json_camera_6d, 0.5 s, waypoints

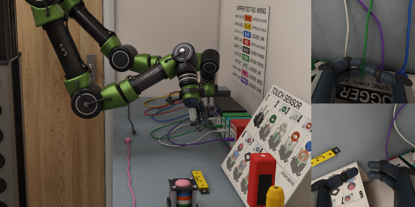R 144 82 1438, 29 93 24, 25 -32 92, 19, tips 0 -19 129, 12 18 131, -12 18 131. L 207 57 1829, 0 100 7, -4 -7 100, 2, tips 0 10 126, 12 -9 130, -12 -10 130. Base. Camera 527, 1 -97 -23
{"right": {"position": [0.144, 0.082, 1.438], "rotation": [-0.924, 0.208, 0.321, 0.247, -0.317, 0.916], "gripper": 0.019, "thumb": [0.000, -0.019, 0.129], "index": [0.012, 0.018, 0.131], "middle": [-0.012, 0.018, 0.131]}, "left": {"position": [0.207, 0.057, 1.829], "rotation": [-0.999, 0.005, -0.040, -0.040, -0.066, 0.997], "gripper": 0.002, "thumb": [0.000, 0.010, 0.126], "index": [0.012, -0.009, 0.130], "middle": [-0.012, -0.010, 0.130]}, "base": [0.000, 0.000, 0.000]}

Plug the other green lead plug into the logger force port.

{"right": {"position": [0.144, 0.082, 1.438], "rotation": [-0.926, 0.208, 0.314, 0.240, -0.318, 0.917], "gripper": 0.020, "thumb": [0.000, -0.019, 0.129], "index": [0.012, 0.018, 0.131], "middle": [-0.012, 0.018, 0.131]}, "left": {"position": [0.219, 0.055, 1.829], "rotation": [-0.999, 0.006, -0.047, -0.048, -0.066, 0.997], "gripper": 0.000, "thumb": [0.000, 0.001, 0.120], "index": [0.012, -0.001, 0.126], "middle": [-0.012, 0.000, 0.125]}, "base": [0.000, 0.000, 0.000]}
